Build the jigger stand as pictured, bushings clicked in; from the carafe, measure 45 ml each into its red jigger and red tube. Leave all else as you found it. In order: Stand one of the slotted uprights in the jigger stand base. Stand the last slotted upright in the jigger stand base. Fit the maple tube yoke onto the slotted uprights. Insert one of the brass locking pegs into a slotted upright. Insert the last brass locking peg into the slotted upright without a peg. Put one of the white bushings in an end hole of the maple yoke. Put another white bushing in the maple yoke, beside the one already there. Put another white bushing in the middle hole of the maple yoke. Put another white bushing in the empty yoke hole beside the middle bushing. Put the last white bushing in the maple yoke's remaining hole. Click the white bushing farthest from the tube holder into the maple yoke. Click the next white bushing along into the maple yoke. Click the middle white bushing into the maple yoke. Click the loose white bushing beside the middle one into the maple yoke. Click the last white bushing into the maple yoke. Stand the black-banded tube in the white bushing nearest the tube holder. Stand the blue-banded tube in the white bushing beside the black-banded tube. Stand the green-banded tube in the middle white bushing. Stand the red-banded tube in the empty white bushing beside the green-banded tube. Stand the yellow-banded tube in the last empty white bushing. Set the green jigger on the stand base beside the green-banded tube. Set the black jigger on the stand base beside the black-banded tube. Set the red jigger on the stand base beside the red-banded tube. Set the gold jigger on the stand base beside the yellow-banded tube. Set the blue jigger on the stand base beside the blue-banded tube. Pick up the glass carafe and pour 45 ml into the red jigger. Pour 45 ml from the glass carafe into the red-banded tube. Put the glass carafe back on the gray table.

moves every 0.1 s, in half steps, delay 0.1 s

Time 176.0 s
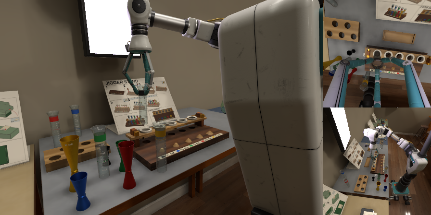C512 R479520413500600500597501524025t500481698i517510699m484510698e563466438

R500508496e502510504
hold
R499500498
hold
hold
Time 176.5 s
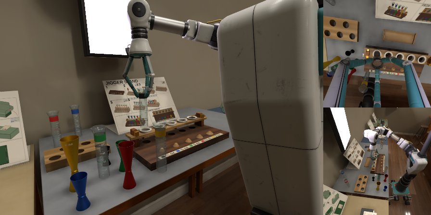C512 R479522413500600500597500524025t500481698i517510699m484510698e563466439

hold
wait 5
R502498495
R504500494
R505500491
R506502490501500497500
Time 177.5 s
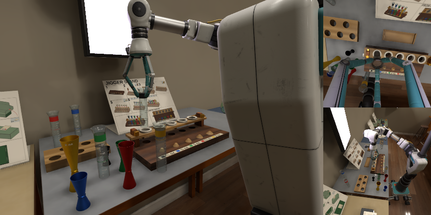C512 R480522412500600500597500524025t500481698i517510699m484510698e563466439

R505504491
R503508492
R502510495i478487491m523488491
R501510497
R501510497
